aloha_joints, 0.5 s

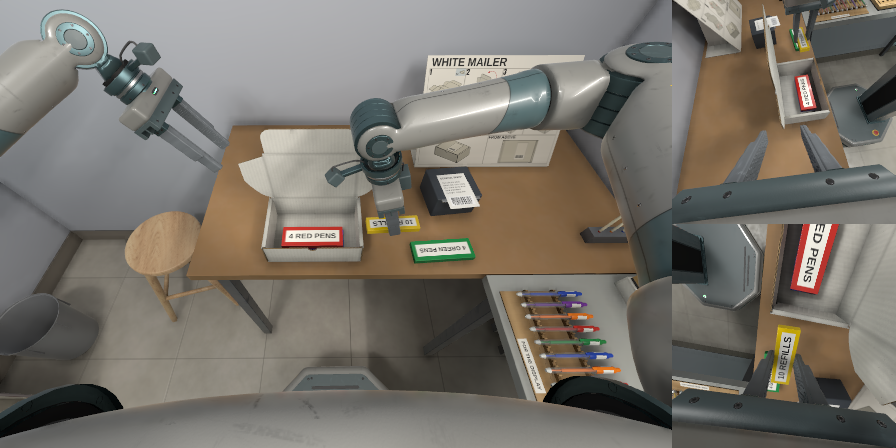R joints 89 26 -101 120 84 -96 2, 482 -132 897, 1 -26 -96, 100 4 0, 35. L joints 66 54 -55 102 103 -85 -47, 594 246 1001, -1 -53 -85, -100 1 0, 61. Torso joints 707. Base. Head -1 56. Camera 127 0 1420, 56 -1 -83, -1 -100 0
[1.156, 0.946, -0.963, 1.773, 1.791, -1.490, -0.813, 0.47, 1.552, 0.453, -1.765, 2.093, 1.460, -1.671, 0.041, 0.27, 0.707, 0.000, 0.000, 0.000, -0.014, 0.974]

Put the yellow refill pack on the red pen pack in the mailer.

[1.165, 0.946, -0.961, 1.773, 1.797, -1.497, -0.808, 0.47, 1.540, 0.102, -1.723, 1.805, 1.535, -1.686, 0.140, 0.20, 0.702, 0.000, 0.000, 0.000, -0.014, 0.974]
